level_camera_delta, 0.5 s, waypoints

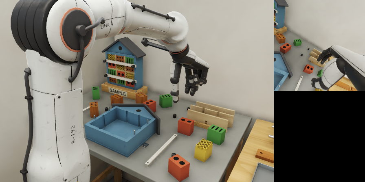R 172 365 827, -1 100 -1, 68 1 74, 75, tips 22 18 177, 33 116 178, 9 113 178, -14 57 94, -30 55 85. Base. Camera 1384, -1 39 92, 100 2 0

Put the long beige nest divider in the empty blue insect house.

R551500537501496499462t500518500i500476500m500480500r500500500l500500500 B500500500
